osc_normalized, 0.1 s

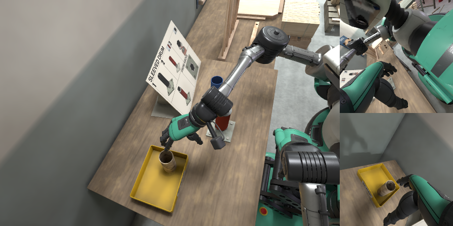R 521 190 195, 0 0 -100, 87 49 0, 96, tips 15 -12 123, 21 105 124, 4 107 126, -13 107 121, -27 101 104. L 232 150 255, 1 0 -100, 9 100 0, 85, tips 15 3 124, 21 -97 125, 4 -97 125, -13 -97 122, -28 -98 106. Base. Camera 382 411 775, 33 -46 -82, -90 -40 -14

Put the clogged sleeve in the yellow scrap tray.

done
